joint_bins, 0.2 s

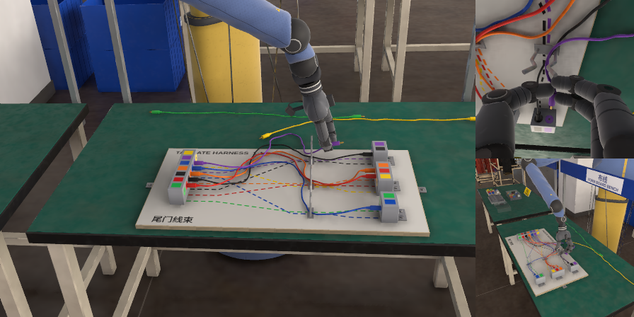R joints 72 51 -109 101 -42 -18 -4, 713 -285 52, 20 19 -96, -72 70 -1, 0, tips 0 -12 159, 15 4 158, -15 11 161. Torso joints 941. Base. Camera 1665 -1319 882, -68 51 -52, 63 78 -6

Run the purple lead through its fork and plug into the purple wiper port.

130 118 126 126 118 113 136 0 128 128 128 128 128 128 128 128 128 128 128 128 128
